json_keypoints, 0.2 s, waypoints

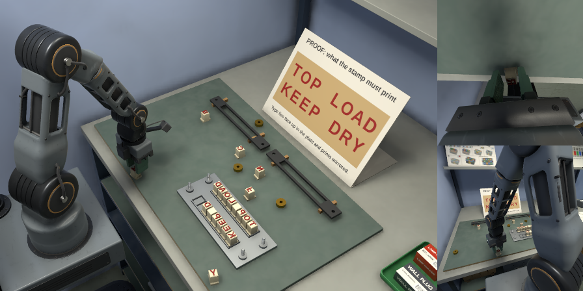R 327 120 54, -1 1 -100, 22 -98 -1, 30. Base. Camera -12 -851 1070, 39 62 -69, 84 -54 0
{"arm": {"points": [328.1, 119.5, 174.3, 321.9, 144.7, 54.5, 333.0, 96.0, 54.1]}, "base": [0.0, 0.0, 0.000]}

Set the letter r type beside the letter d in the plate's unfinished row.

{"arm": {"points": [328.3, 119.5, 164.6, 322.1, 144.7, 44.8, 333.4, 96.1, 44.4]}}
